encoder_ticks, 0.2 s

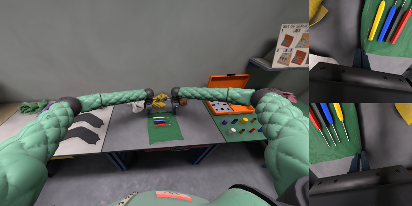R joints 72 44 -97 94 80 -75 -38, 763 -242 852, -11 0 -99, 99 -1 -11, 7. L joints 69 23 -94 87 77 -80 -25, 761 -16 851, -12 0 -99, -99 0 12, 2. Torso joints 818. Base. Head -5 44. Camera 149 -10 1580, 71 -6 -70, -9 -100 0
2869,2552,940,3116,2958,1199,1613,7,2836,2305,984,3033,2922,1135,1767,2,818,0,0,2048,1991,2548

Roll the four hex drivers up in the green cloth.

2872,2558,940,3133,2965,1183,1622,7,2838,2313,987,3056,2927,1125,1779,0,818,0,0,2048,1991,2548
